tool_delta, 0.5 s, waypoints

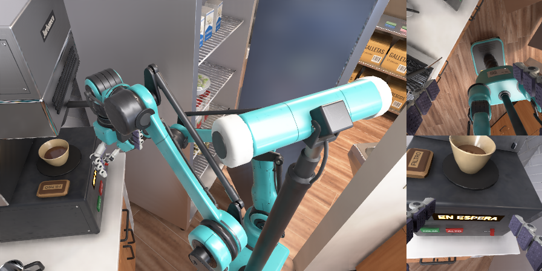R -354 886 761, -83 56 3, 4 0 100, 116. L -192 642 516, 0 100 0, 61 0 80, 116. Camera 2136, 4 71 70, 100 -6 0

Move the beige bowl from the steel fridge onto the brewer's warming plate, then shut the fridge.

R409566312499478501500 L500500500500500500500
